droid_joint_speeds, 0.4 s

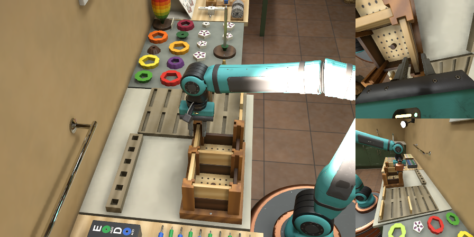R joints 34 -15 117 0 78 80, 422 -243 933, 0 0 -100, 91 -41 0, 34. Camera 723 760 1928, -17 -73 -66, -96 27 -5

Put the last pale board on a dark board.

[0.18, 0.03, -0.23, 0.00, 0.19, -0.18, 0.69]
